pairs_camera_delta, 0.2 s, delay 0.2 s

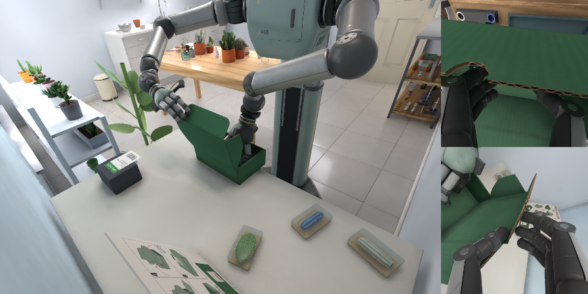R -125 -102 788, 66 62 -42, -19 -41 -89, 9, tips 0 -18 143, 23 16 145, 0 9 143, -23 10 143. L 52 44 894, -27 87 41, 69 48 -55, 50, tips 0 34 145, 23 -34 147, 0 -34 146, -23 -33 146. Base. Camera 1386, -9 -81 -58

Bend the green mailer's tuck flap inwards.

R: position x=+11 y=-4 z=+7 rotation rx=-21.6 ry=-17.1 rz=+27.3 grip=+2 thumb thumb_x=+0 thumb_y=+1 thumb_z=+1 index index_x=+0 index_y=-3 index_z=+1 middle middle_x=+0 middle_y=+5 middle_z=+3 ring ring_x=+0 ring_y=+5 ring_z=+3 | L: position x=+2 y=+7 z=+7 rotation rx=+1.1 ry=+0.1 rz=+0.3 grip=+3 thumb thumb_x=+0 thumb_y=+4 thumb_z=+1 index index_x=+0 index_y=-2 index_z=+1 middle middle_x=+0 middle_y=+0 middle_z=+0 ring ring_x=+0 ring_y=+0 ring_z=+0 | base forward=+0 left=+0 turn_left=+0.0
